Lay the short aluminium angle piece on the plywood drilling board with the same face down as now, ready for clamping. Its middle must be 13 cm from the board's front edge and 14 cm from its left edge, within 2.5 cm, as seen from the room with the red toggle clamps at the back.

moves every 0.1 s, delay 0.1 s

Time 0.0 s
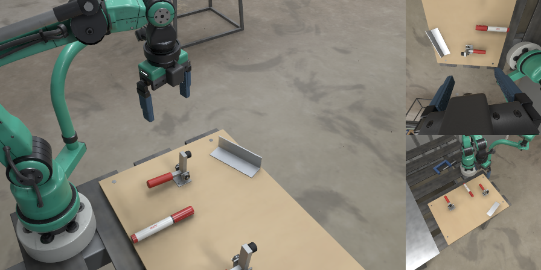C542 R486600386500600509430506429076

hold
R503501503501500497500
R507504508503500493500
R512507513500500487500
R516509516494500481500
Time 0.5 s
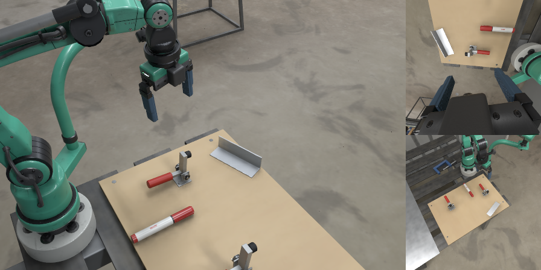C542 R488601389507599511431513429076

R522513521487500478500
R527517526481501478482
R530521531479501479500
R531525533480500481500
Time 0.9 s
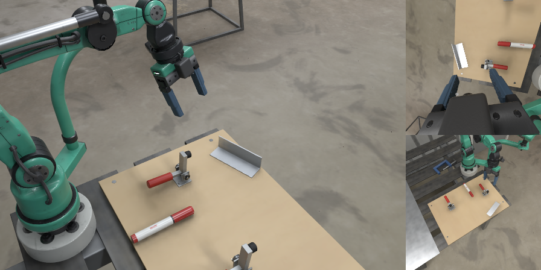C542 R498607398536593490435517426058

R531529531481500484500
R530533528483501487500
R528537523484501489500
R526540518485500491500
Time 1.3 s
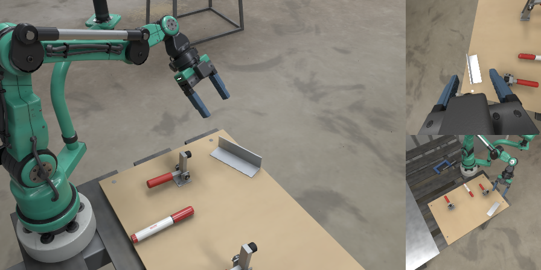C542 R511620411555576466438511422058

R521538511488500494500
R516535505491501497500
R511528500494501499500
R507520498496500500500
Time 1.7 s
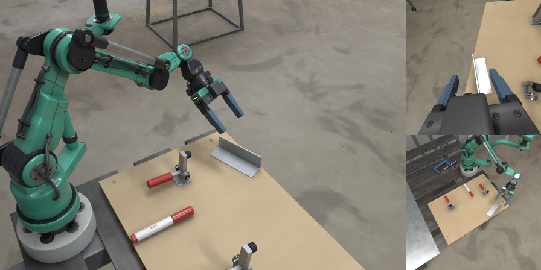C542 R519636415560565454438502422058

R503511498
R501504499
R500501500500500500500
hold
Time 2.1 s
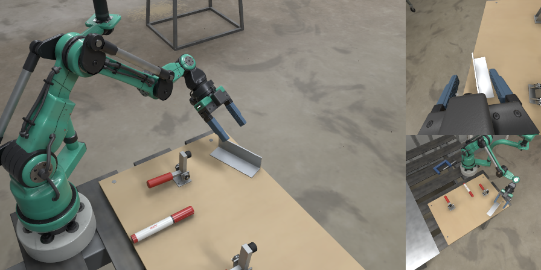C542 R520640414560564452438500422058

R500500500
R502504499
R504510497
R506516494
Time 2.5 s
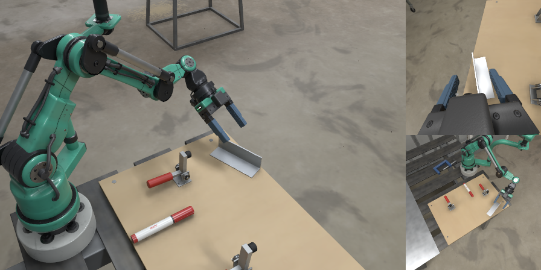C542 R521641414560564452438500422058

R508520492500500500478
R509521493
R508519494500500500460
R506514495500500500460
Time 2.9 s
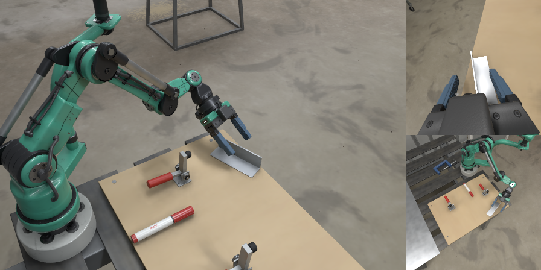C542 R524649411560564452438500422057

R504510497500500500470
R502506498
hold
hold
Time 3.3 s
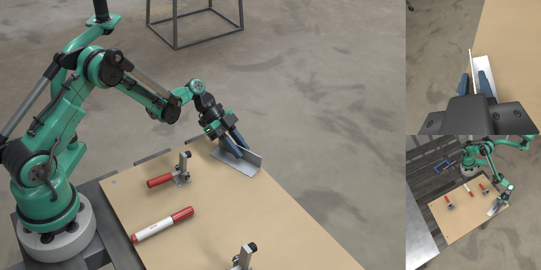C542 R525653409560564452438500422018

R500500500500500500482
hold
hold
hold
hold
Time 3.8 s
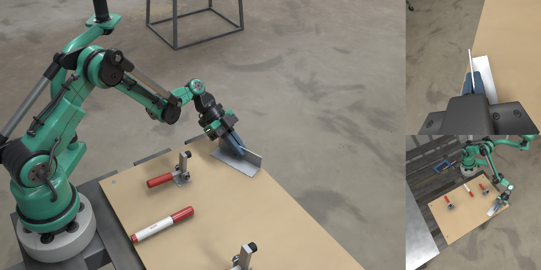C542 R525653409560564452438500422003

hold
R501491499
R501482498
R501478494
R502480491
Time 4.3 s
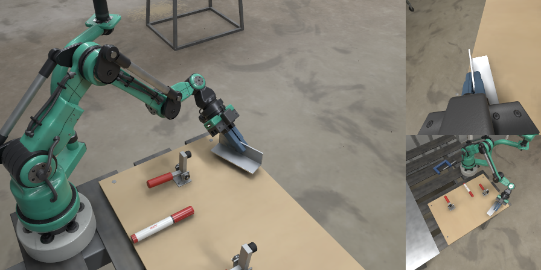C542 R526648409560564452438500422003

R502488493
R501496498
hold
hold
R501499492500501500500
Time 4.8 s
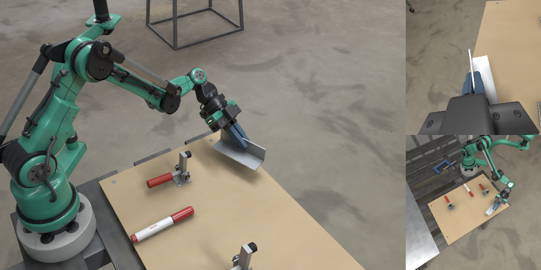C542 R526644406560564452438500422003

R504498482500502500500
R507497469500504500500
R509496460500506500500
R510496454500508500500
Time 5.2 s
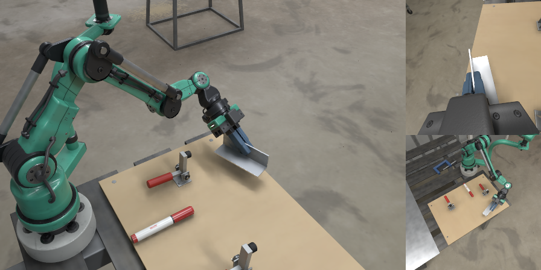C542 R528643399559564450435500424003

R511497451500509500500
R511498448500510500500
R511499448500510500500
R511500449499510500500
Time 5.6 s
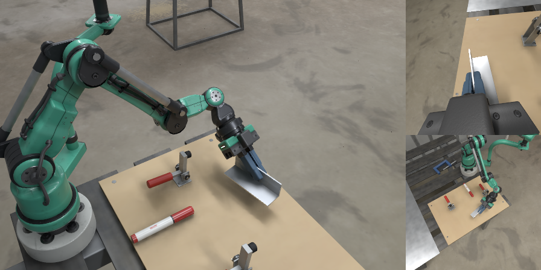C542 R532642379552564444426500432003

R511501450499510500500
R510503453500509500500
R510506457500507500500
R509510463500505500500
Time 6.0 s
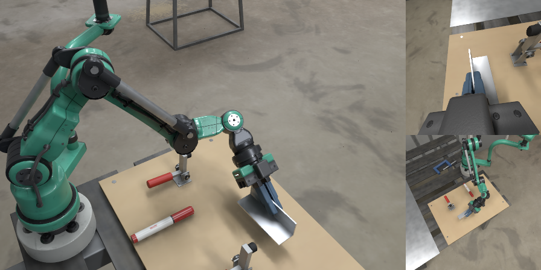C542 R537643358543564437417500444003

R507513471500503500500
R504516481
R502517490
R501515496
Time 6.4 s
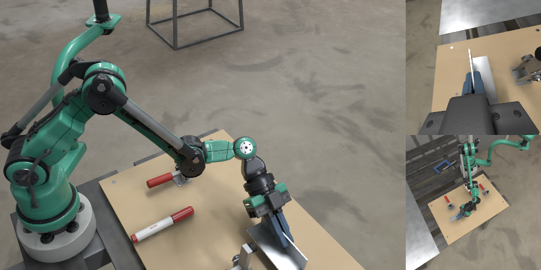C542 R540648345540564434415500448003

R500511499
R500506500
hold
hold
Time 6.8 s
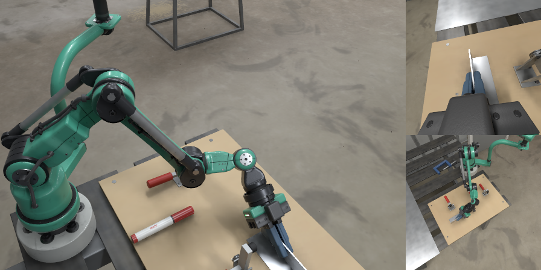C542 R540653344540564434415500448003

R500500500500500500529
hold
hold
hold
hold
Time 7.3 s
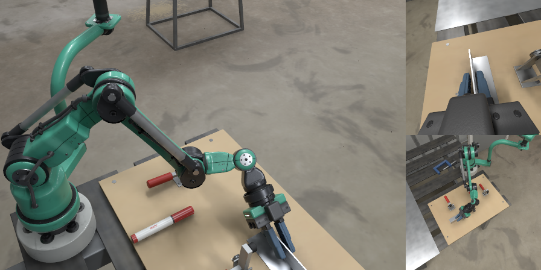C542 R540653344540564434415500448023

hold
R499499501500500500540
R498492503500500500540
R496483507500500500524
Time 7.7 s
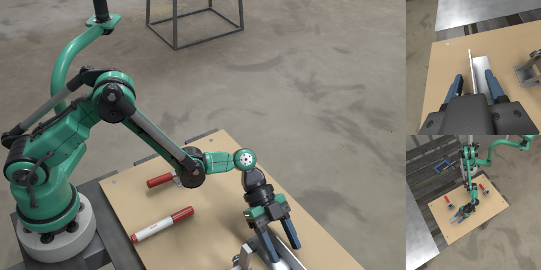C542 R540653344540564434415500448052

R492473512
R489466517
R487464521
R486467523
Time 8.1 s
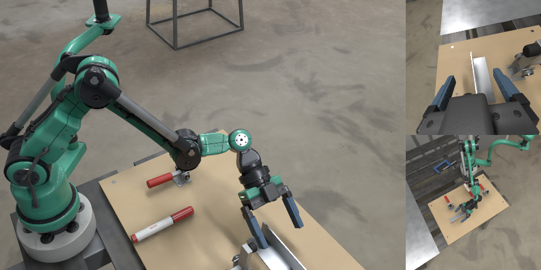C542 R537642349540564434415500448072

R487474521
R491483515
R495491508
hold
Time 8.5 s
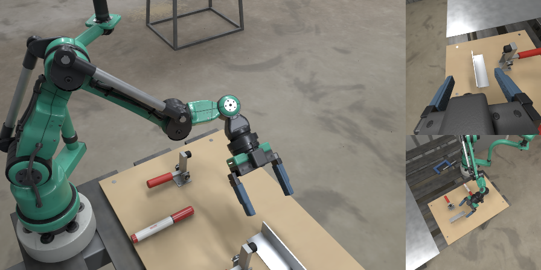C542 R532631357540564434415500448076

hold
hold
hold
hold
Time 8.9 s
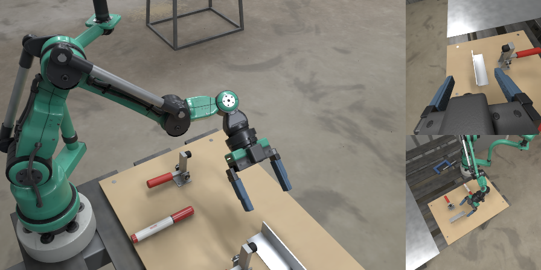C542 R531631358540564434415500448076

hold
hold
hold
hold
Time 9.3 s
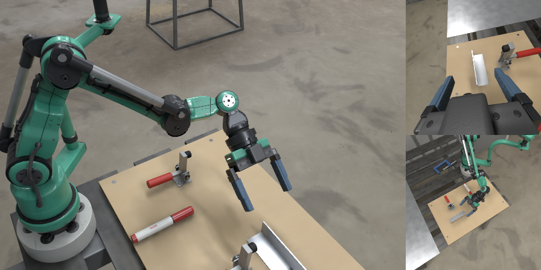C542 R531631358540564434415500448076

done
